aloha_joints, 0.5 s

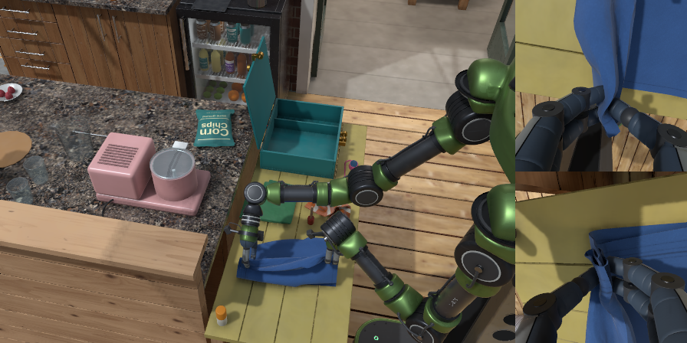R joints -9 35 53 56 -80 95, 663 1 73, 0 27 -96, -3 -96 -27, 1, tips 0 -7 146, 12 11 146, -12 11 147. L joints -30 1 119 30 -97 133, 397 -19 141, -1 6 -100, 5 -100 -6, 0, tips 0 13 144, 12 -2 147, -12 -1 145. Torso joints 663. Base. Camera 438 921 1472, 14 -68 -72, -98 -20 -1
[-0.528, 0.020, 2.073, 0.529, -1.687, 2.325, 0.00, 0.000, 0.013, 0.144, 0.012, -0.002, 0.147, -0.012, -0.001, 0.145, -0.159, 0.607, 0.930, 0.973, -1.401, 1.657, 0.01, 0.000, -0.007, 0.146, 0.012, 0.011, 0.146, -0.012, 0.011, 0.147, 0.663, 0.000, 0.000, 0.000]

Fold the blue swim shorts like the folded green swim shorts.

[-0.665, 0.071, 1.917, 0.452, -1.537, 2.388, 0.00, 0.000, -0.012, 0.130, 0.012, 0.020, 0.133, -0.012, 0.017, 0.134, -0.097, 0.608, 0.865, 1.049, -1.425, 1.552, 0.00, 0.000, 0.023, 0.127, 0.012, -0.010, 0.136, -0.012, -0.013, 0.135, 0.663, 0.000, 0.000, 0.000]
